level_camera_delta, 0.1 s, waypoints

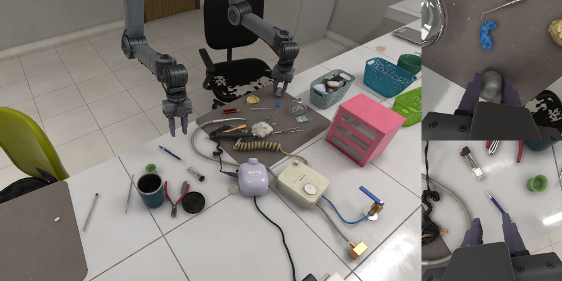R -122 691 691, -1 96 -28, -91 -13 -40, 34. L 330 778 1055, 0 100 1, -89 0 45, 34. Base. Camera 1593, 0 73 68, 100 1 0

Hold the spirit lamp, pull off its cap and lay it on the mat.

R460500460506513500500 L502512500500500500520 B500500500
